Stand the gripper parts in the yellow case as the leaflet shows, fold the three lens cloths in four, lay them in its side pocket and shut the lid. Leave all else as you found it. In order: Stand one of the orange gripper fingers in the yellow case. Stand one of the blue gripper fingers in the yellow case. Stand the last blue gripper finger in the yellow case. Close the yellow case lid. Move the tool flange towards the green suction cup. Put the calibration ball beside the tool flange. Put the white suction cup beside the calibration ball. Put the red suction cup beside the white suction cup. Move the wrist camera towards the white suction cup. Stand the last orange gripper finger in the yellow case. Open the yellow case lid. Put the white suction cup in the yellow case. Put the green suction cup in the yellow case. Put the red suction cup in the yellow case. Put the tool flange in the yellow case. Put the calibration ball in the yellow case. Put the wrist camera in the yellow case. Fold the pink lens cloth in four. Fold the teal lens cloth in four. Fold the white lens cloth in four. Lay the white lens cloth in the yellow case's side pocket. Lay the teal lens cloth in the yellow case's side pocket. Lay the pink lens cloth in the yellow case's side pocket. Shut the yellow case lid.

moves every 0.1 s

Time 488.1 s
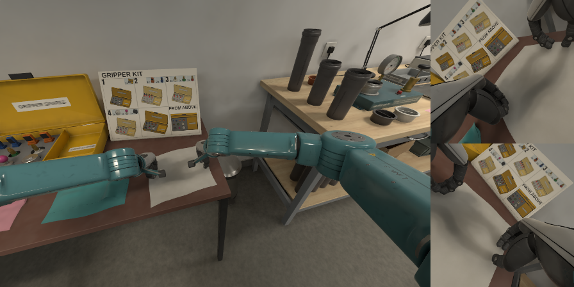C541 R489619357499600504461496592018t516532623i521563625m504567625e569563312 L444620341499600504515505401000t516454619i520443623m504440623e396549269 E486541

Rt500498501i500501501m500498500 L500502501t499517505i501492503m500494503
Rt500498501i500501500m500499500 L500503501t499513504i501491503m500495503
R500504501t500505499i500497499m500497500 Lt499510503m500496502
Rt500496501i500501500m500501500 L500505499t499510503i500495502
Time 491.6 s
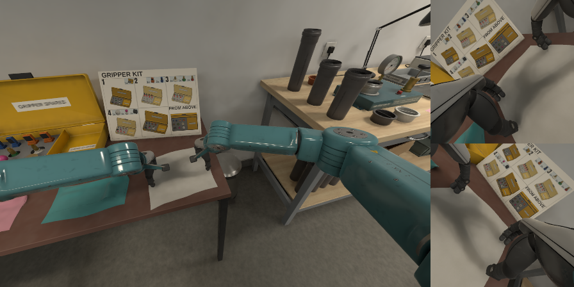C541 R488617357500600500455500589060t515510624i521584626m504584625e569560312 L444617339499600501525501403059t515490624i521416625m504416625e397548269 E486541

R499499501499498500500 L500499498498497499500
R500500501499497500500 L500499498498497500500
R500500501 L501500498499497500500
hold
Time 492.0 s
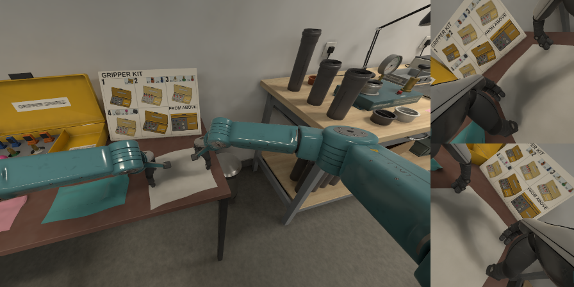C541 R488617357501600499452502588060t515510624i521584626m504584625e569560312 L445617339500600498530498405059t515490624i521416625m504416625e398547270 E486541

L500500500
hold
hold
R500502500 L500502500
R500504500 L500505500
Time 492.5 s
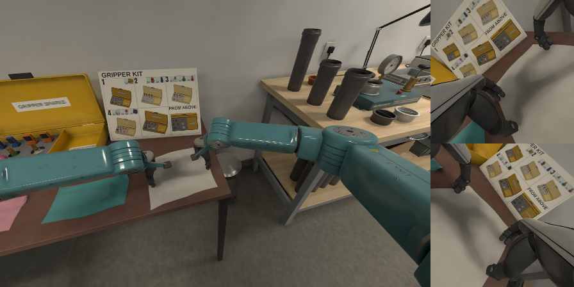C541 R488617358501600499452501588060t515510624i521584626m504584625e569560312 L445617339500600498530498405059t515490624i521416625m504416625e398548270 E486541

R499506500 L500506500500501500500
R499505500 L500505500
R500503500 L500503500
hold
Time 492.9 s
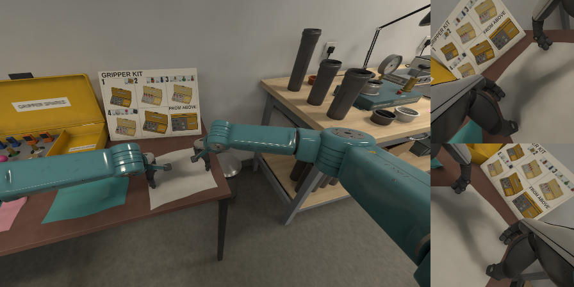C541 R488619357501600499452501587060t515510624i521584626m504584625e569561312 L445619339500600498529498404059t515490624i521416625m504416625e398549270 E486541

R501501500499500499500
hold
R500500500500499500500
hold
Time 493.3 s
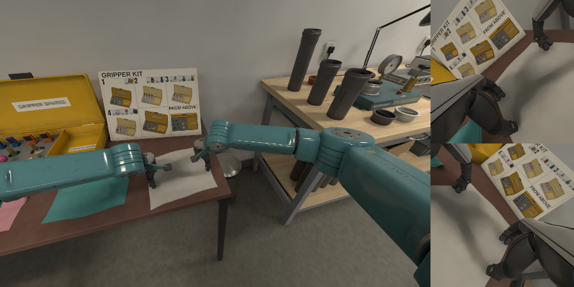C541 R488619357501600498451502587060t515510624i521584626m504585625e568561312 L445619339500600498529498404059t515490624i521416625m504416625e398549270 E486541

R500500500
hold
R500501500 L500502500
R500503500 L500503500
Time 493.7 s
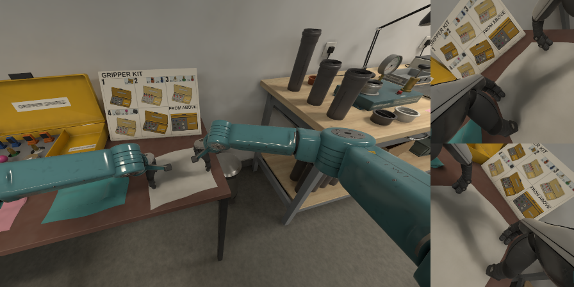C541 R488619357501600498451502587060t515510624i521584626m504584625e568561312 L445619339500600499529498404059t515490624i521416625m504416625e398549270 E486541

R500504500 L500503500
R500505500t500502500i500498500m500498500 L500503500t500498500i500502500m500502500
Rt500506500m500499500 L500504500t501495500m500501500
Rt500503500m500498500 Lt500497500i500502500m500502500
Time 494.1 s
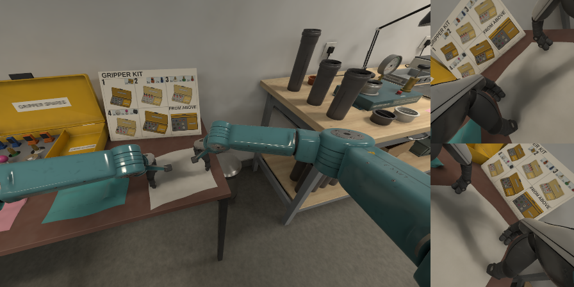C541 R488619358501600499451501587055t515513624i521583626m504583625e568562312 L445619339500600499529499404055t515487624i521417625m504417625e398549270 E486541

Rt500504500i500497500 L500504499t500496500i500503500
Rt501513499i500491500m500495500 Lt501488499i500509500m500504500
Rt501522496i500485498m500492499 Lt501500500i500501500m500500501
R501505499t501514497i500488498 Lt500494499i500506499m500503500
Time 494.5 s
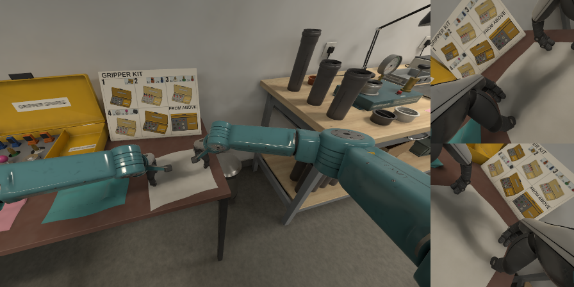C541 R488619358500600499451501587030t516529622i521572624m504576624e568562312 L445619339500600500529500404047t516482624i521421625m504419625e398549270 E486541

Rt499489501i500504500m500501501 Lt500489498i500509499m500506499
Rt499483503i500511502m500505502 L500504499t500491499i500507500m500505500
Ri500512502m500506502 L500504499t500497500i500503500
Ri500509500m500506501 Lt499511502i500495501m500499501
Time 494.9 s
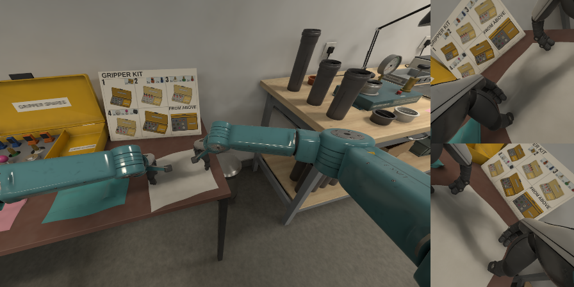C541 R488619358500600499451501587049t515515625i521580626m504579625e568562312 L445620339500600500529500404034t516474623i521427625m504424624e398550270 E486541

Rt500498500i500507500m500505501 Lt499513502i500492501m500496501
R500501501500500500500 L500501501500500500500i500491501m500495501
Ri500502500 Lt500508500i500491500m500495501
Ri500499500 Li500494500m500496501
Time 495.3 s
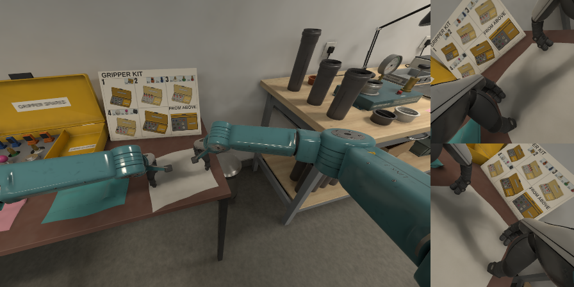C541 R488619358500600500451500587054t515514625i521585625m504581625e569562312 L445619339500600500529500404050t515485625i521418625m504421625e398550270 E486541

Ri500496500 Lt501504500m500496501
Ri500496500m500501501 Li500501500
Ri500497500 Lt500499500i500504500
hold
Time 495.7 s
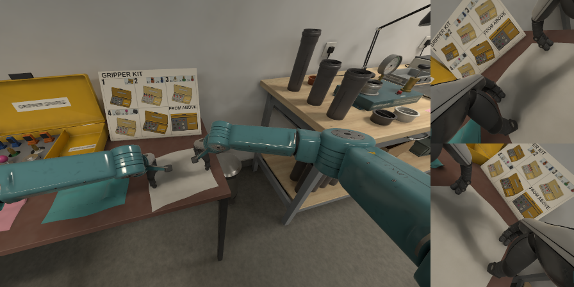C541 R488619358500600500451501587052t515514625i521581625m504582626e569562312 L445619339500600500529500404054t515487625i521419625m504419625e398550270 E486541

Rm501500500
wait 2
Rm500499500 Lm500498501
hold
Rm499499500 Lm500499501
R500503500 L499503500
R500504500t500505500i500497500m500498500 L499504500t500493499i500505499m500503499
Rt500501500i500498500m500498500 Lt501486498i500509499m500505499
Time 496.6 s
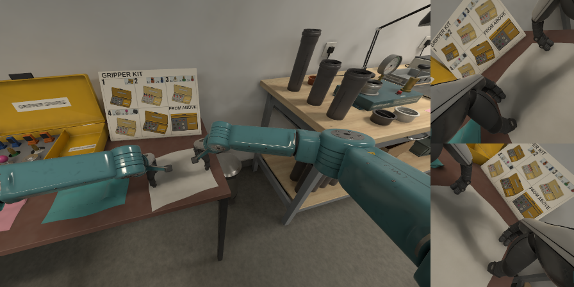C541 R488619358500600500451500587049t515516625i521579625m504580625e568562312 L445620339500600500529500404046t515483624i521423625m504421625e398550270 E486541

Rt500506500i500496500m500497500 Lt501483498i500511499m500506499
R500504500t501511498i500493499m500495499 Lt501490499m500505500
Rt501511498i500493499 L500504499t500497500i500504500m500504500
Rt500506499m500496500 Lt499501500m500503500
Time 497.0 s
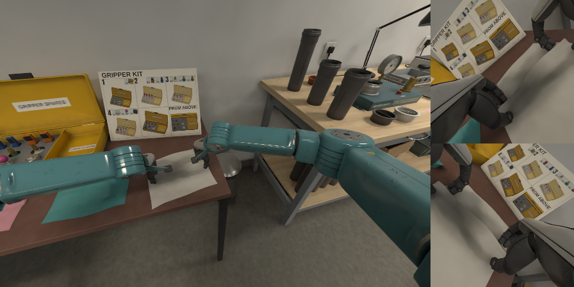C541 R488619358500600500451500587034t516525623i521573625m504575624e568562312 L445620339500600500529500404026t516471623i521431624m504428624e398550270 E486541

Rt500501500 L500504499t499502501m500502501
R501504499t500499501 Lt500503501i500500501
Rt500497501i500501501m500501501 Lt500505501i500498501m500499501
Rt500494501i500503501m500502501 Lt500508501i500494501m500496501
Rt500492501i500505501m500503501 Lt500509501i500492501m500495501
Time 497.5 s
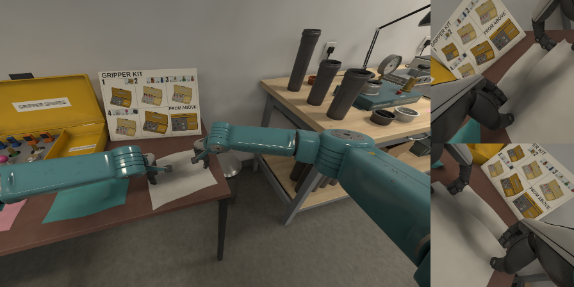C541 R488619358500600500451500587034t516524624i521572625m504574625e568562312 L445620340500600501529500404031t515475624i521431625m504428625e398550270 E486541

Rt500493500 Lt500508501i500492501m500495501
Rt500494500i501505500m500503500 Lt500507500i500493500m500495500
R500505501t499495500 Lt500506500m500496500
Ri501504500 Li501495500
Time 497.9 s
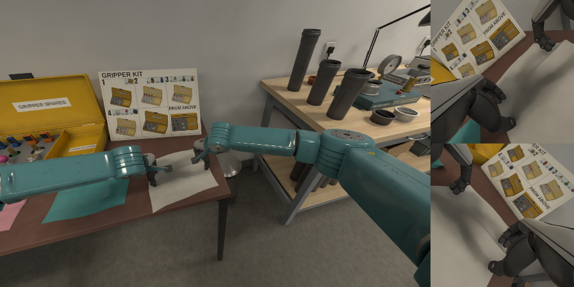C541 R488619358500600500451500587044t515517624i521576625m504576625e568562312 L445620339500600500529500404044t515482624i521424625m504424625e398550270 E486541

Rt500500501i500502501m500502501 L499504500t500501500i501498500
Rt500508499i500496500m500499500 Lt500494500i500503500m500501500
Rt501517498i499490499m500495500 Lt501486498i500508499m500504500
R501504500t502523495i499485497m500493499 Lt501479496i500513498m500506499
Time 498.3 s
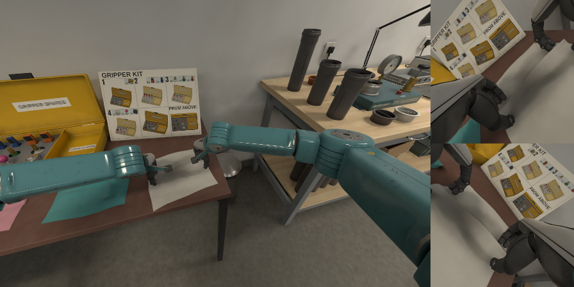C541 R487619358500600500451500587029t516527623i521570625m504573624e568562312 L445620339500600500529500404031t516474623i521429624m504426624e398550270 E486541

R501504500t502519495i500487497m500492498 Lt502479495i500514498m500508499
Rt501509498i500493499m500494500 Lt501488497
R501503500t498483504i501511502m500504502 L500503499t499517504i500491502m500497502
R500500500500500500500i500513503m500507503 L500500500500500500500i500486503m500494503
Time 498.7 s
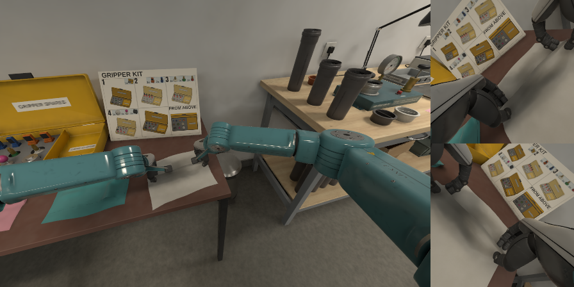C541 R488620358500600500451500587021t516531623i521566624m504569624e568562312 L445620339500600500529500404021t516469623i521434624m504431624e398550270 E486541

Ri500513503m500509503 Li500484503m500493503
Rt500492501i500508501m500506502 Lt499508501i500490501m500495502
hold
Rt500499500 Lm499497501
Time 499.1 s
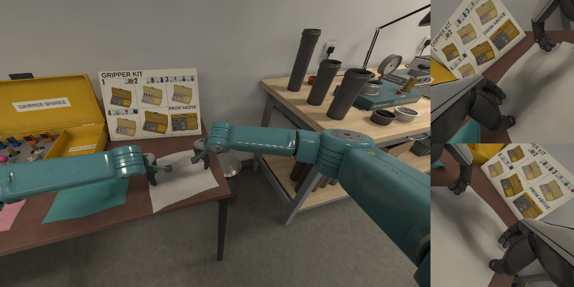C541 R487619358500600500451500587040t515520624i521576625m504574625e568562312 L445619339500600501529501404041t515480625i521421626m504427626e398550270 E486541

Ri501500500 Li500502500
Ri500497500 Li500505499m499497500
L499503500t500500499i500505499
R500504501i500497500 L499504500t500499499i500502499m500499500
hold
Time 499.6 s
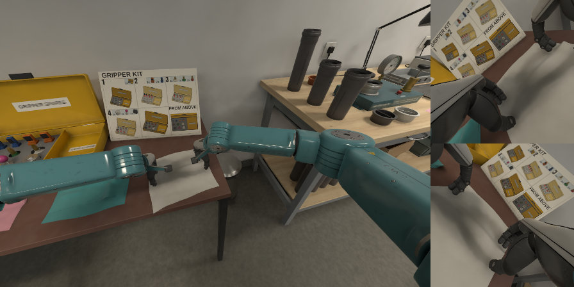C541 R487619358500600500451500587038t515520624i521574625m504574625e568562312 L445619339500600501529500404039t515480624i521426625m504426625e398550270 E486541

Lt501486498i500507499m501505499
Rm500502501 L499504500t502474493i499516497m501509498
Rt500501500 Lt503467489i499521495m501512497
L500504500t499510503i500496502m500499502
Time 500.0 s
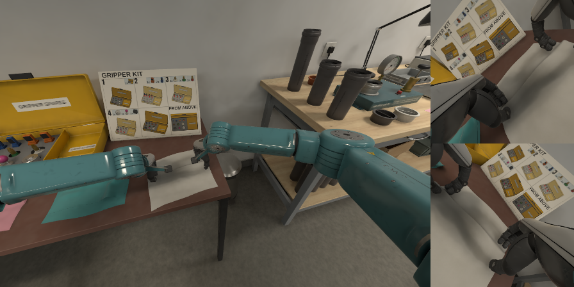C541 R487619358500600500451500587038t515520624i521573625m504573625e568562312 L445620339500600500529500404003t517456618i520441622m505435623e398550270 E486541

R501505500 Lt498523507i501487504m499494503
R500500501500500500500 L500501500t498524506i501485504m499491504
Ri499500500 Lt499512502i501489502m499493502
Lt500507500i501492500
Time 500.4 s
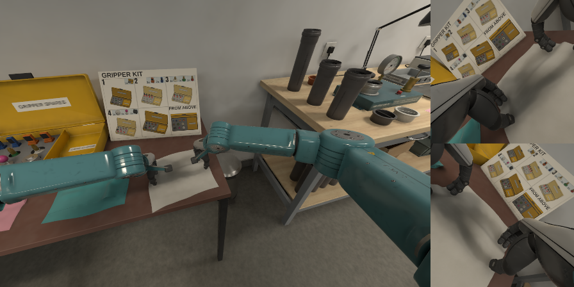C541 R487619358500600500451500587038t515521624i521573625m504574626e568562312 L445619340500600501529501404034t515478625i521429626m504429626e398550270 E486541

Rm500501501 L499504500i501494500m500496501
R500501500 Li501497500
Ri501500500m499500500 Lt500502500m500497501
Lt500501500i500501500
Rm500499500
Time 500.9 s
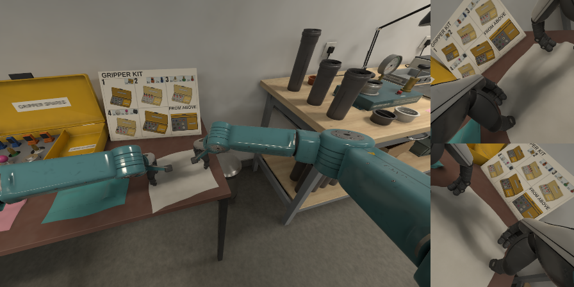C541 R487619358500600500451500587037t515521624i521573625m504574626e568562312 L445619340500600501529501404038t515480624i522425626m504428625e398550270 E486541

Rm500499500 Lt500500501i500502500m500498501
Lt500499500i500503500
Li499503500
Rm501499499 Lt501498500
Li499502500
Li500502500
Lt500498500m500499501
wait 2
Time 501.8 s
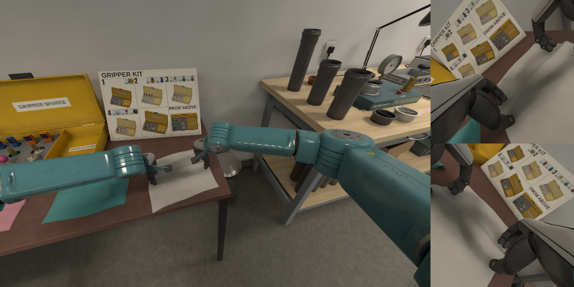C541 R487619358500600500451500587037t515521624i521573625m505573625e568562312 L445619340500600501529501404033t515477625i521430626m504429625e398550270 E486541

hold
R500501501 Lm500499500
R500502501
R500503500 Lt500495500i500506500m500504500
R500504500 Lm500505500
R500505500 Lt500495500i500506500m500505500
Lt500495500i500506500m500505500
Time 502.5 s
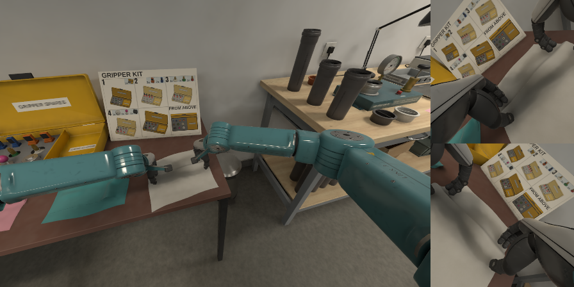C541 R487619358500600500451500587037t515521624i521573625m505572625e568562312 L445619340500600501529501404024t515473625i521435626m504433625e398550270 E486541

Ri499501500 L499505500t500495500i500506500m500505500
Rt501500500 Lt500495500i500507500m500505500
Lt500495500i500507500m500505500
L499504499t500494500i500507500m500505500
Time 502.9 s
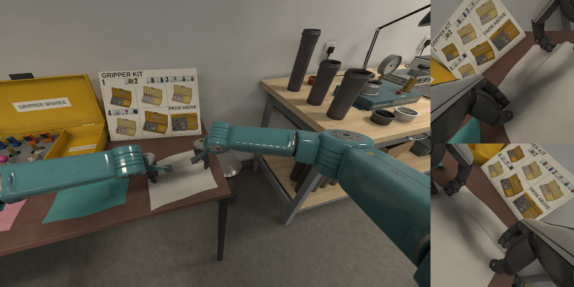C541 R487619358500600500451500587037t515521624i521573625m505572625e568562312 L445619340500600501529501404012t515468625i521443626m504440625e398550270 E486541

Rm499501501 Lt500494500i500507500m500505500
Lt500494500i500507499m500505500
Rt501500501 Lt500494500i500507498m500505500
R500504501 Lt500493499m500505499
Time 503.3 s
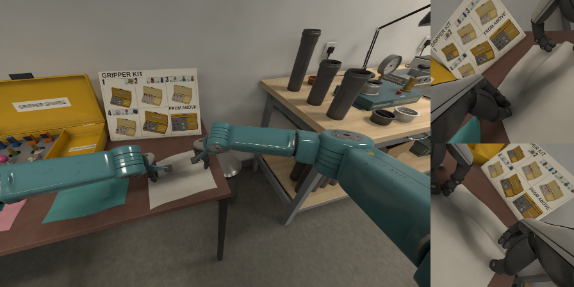C541 R487619358500600500451500587037t515521624i521573625m504572625e568562312 L445619340501600501529500404001t515463625i521449626m504446626e398550270 E486541

Ri501500500 Lt500494499i500503499m500506499
R500505500 Lt500497499m500506500
Li499503499
R501505500 Lt501485495i498509496m500504497
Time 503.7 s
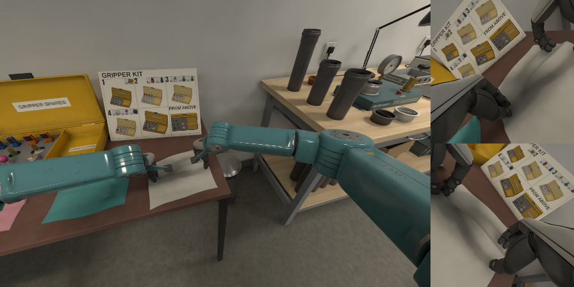C541 R487619358500600500451500587037t515520625i521573625m504573625e568562312 L445619340500600501529500404000t515464626i521448626m504450626e398550270 E486541

Rt502500500 Lt502471488i497518492m501507495
Rm501501500 Lt505460480i497525487m501511493
R500504500 Lt505460480i496526487m501513493
Lt504460479i495524487
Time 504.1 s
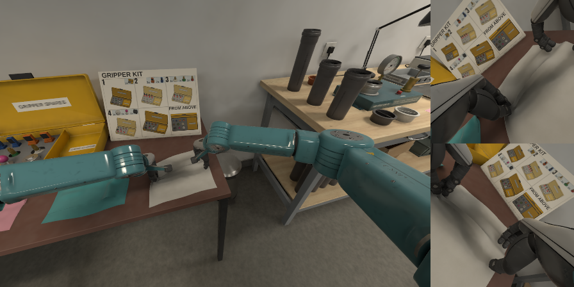C541 R487619358500600500451500587037t515521625i521573625m504573625e568562312 L445619340500600500529500404000t516460625i522450626m504452624e398550270 E486541

R500505500 Li496526487
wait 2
Rt501500499
Rm499501500
R500504500
Rt501500500
L499504500
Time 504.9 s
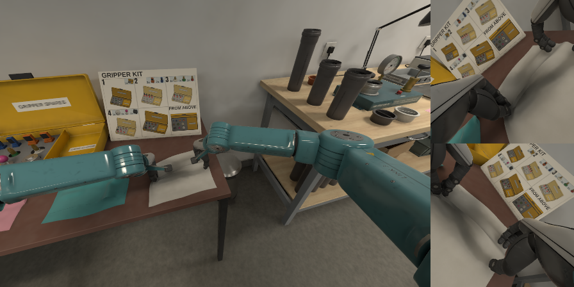C541 R487619358500600501451499587037t516521624i521573625m504573625e568562312 L445619340501600500529500404000t515460625i521450626m505452624e398550270 E486541

R501505500
Rt500500501
hold
L499505500
Ri499500500
Rm500500501
L499504500
R500505500t499499500
Ri501500500
Rm501500500
R501505500
hold
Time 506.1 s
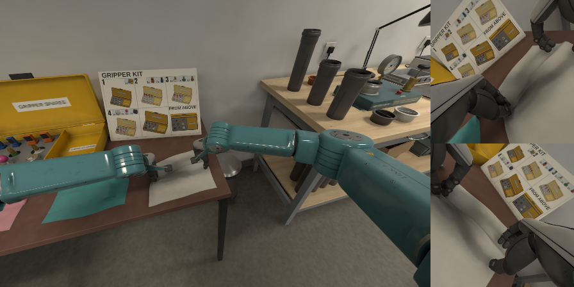C541 R487619358500600500451500587037t515521624i521573625m505573625e568562312 L445619340501600500529500404000t515460625i521450626m505452624e398550270 E486541

hold
hold
L499505500
hold
L499504500
hold
Rm499501500
hold
hold
hold
Rm500500501 L499505500
hold
Ri499500500 L499504500
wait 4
Ri501500500
Rm500501500
hold
hold
Rt499496500i500502500m500503500
Rm500504500
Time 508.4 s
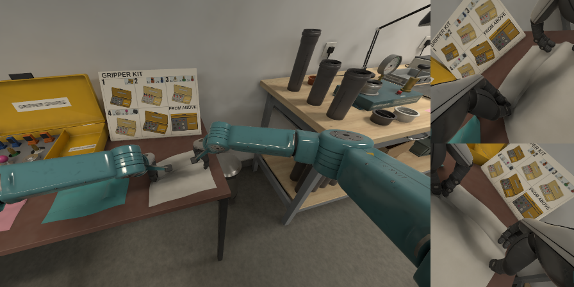C541 R487619358500600500451500587039t515520624i521574625m504574625e568562312 L445619340501600500529500404000t515460625i521450626m505452624e398550270 E486541

Rt499496501
Rt499496501
Rt500503500i500497500m500497500
Rt500505500i500495500m500496500
R501504500t500505500m500495500
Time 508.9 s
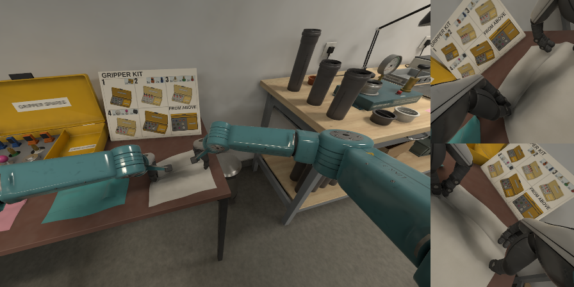C541 R487619358500600500451500587037t515520625i521572625m504574625e568562312 L445619340501600500529500404000t515460625i521450626m505452624e398550270 E486541

Rt500505500i500495500m500496500
Rt500505500i500496500m500496500
Rt500505500i500495500m500496500
Rt500505500i500495500m500496500
